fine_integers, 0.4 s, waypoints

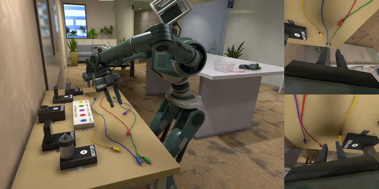R 496 -336 72, 1 -50 -87, 94 31 -16, 27. L 450 310 163, -23 55 -80, -97 -15 18, 27. Base. Camera 606 1064 460, -32 -89 -32, -94 33 2
49578,-33589,7161,15735,22823,-5979,2650,45002,30960,16319,-20347,18520,8316,2720,0,0,0

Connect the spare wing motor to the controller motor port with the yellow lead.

52472,-34384,5482,17498,18740,-7108,2650,47423,38705,9626,-23565,12235,9636,2720,0,-2,0
